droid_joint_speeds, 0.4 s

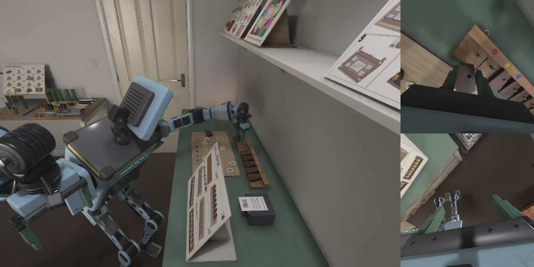R joints 33 136 30 91 140 -109 23, 376 -381 385, 0 0 -100, 0 -100 0, 110. L joints 118 73 -67 62 -101 105 45, 487 657 88, -1 1 -100, 84 -54 -2, 39. Torso joints 310. Base. Camera 794 -489 793, -41 76 -51, 88 47 0

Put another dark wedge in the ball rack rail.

[0.01, 0.00, 0.00, 0.01, 0.00, 0.00, 0.00, 0.00, 0.05, -0.44, -0.05, -0.46, -0.12, -0.08, -1.02, 0.74, 0.000, 0.000, 0.000, 0.000]
